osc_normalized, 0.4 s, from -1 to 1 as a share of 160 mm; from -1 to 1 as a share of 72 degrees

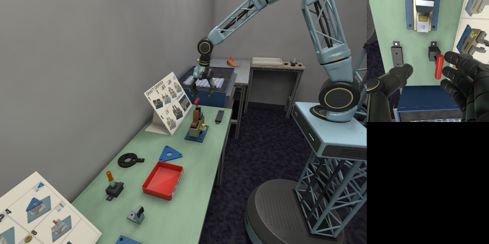R 685 -168 1072, 7 -8 -99, 99 -13 8, 55, tips 0 -40 176, 30 38 178, 0 38 178, -30 38 178. Camera 573 858 1511, 19 -82 -53, -98 -20 -4

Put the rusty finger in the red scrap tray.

[-0.043, 0.047, 0.026, 0.000, 0.000, 0.000, 0.28, 0.000, 0.000, 0.000, 0.000, 0.000, 0.000, 0.000, 0.000, 0.000, 0.000, 0.000, 0.000]
